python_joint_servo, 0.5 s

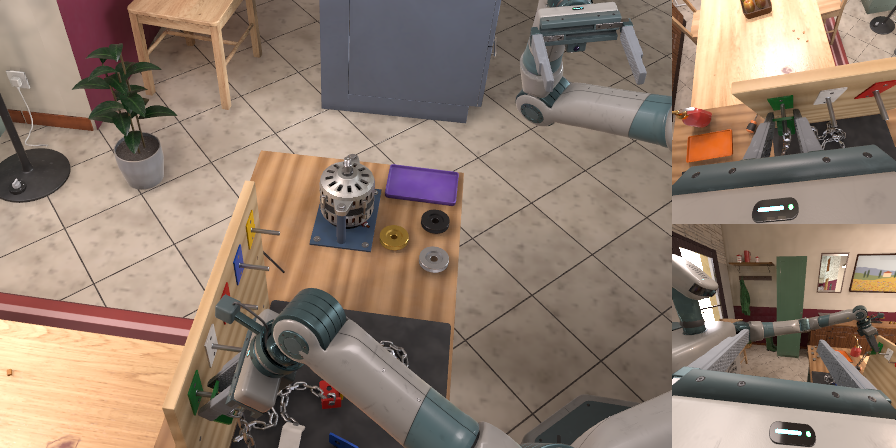R joints 59 35 0 126 -51 74 4, 383 -130 538, -16 98 -7, 98 15 -13, 128. L joints 86 38 -60 65 -119 82 22, 876 397 291, 56 1 -83, 2 -100 0, 35. Torso joints 728. Base. Camera 608 865 1203, 13 -67 -73, -98 -19 0
right.servo_j([1.029, 0.611, -0.007, 2.202, -0.892, 1.297, 0.061])
right.gripper.move(0.128)
left.servo_j([1.500, 0.668, -1.039, 1.130, -2.077, 1.424, 0.379])
left.gripper.move(0.035)
torso.move(0.728)
base.move(0.000, 0.000, 0.000)

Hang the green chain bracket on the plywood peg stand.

left.servo_j([1.499, 0.665, -1.038, 1.129, -2.084, 1.408, 0.382])
left.gripper.move(0.025)
